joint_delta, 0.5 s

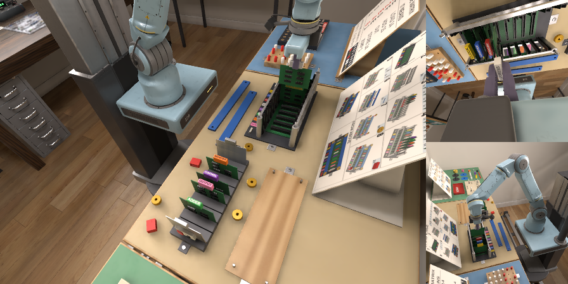R joints 15 24 30 104 -32 65 4, 526 69 183, 0 0 -100, -1 -100 0, 9. Torso joints 459. Base. Camera 629 -546 567, -37 53 -76, 88 46 -11

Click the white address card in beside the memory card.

R488561488552483378584491
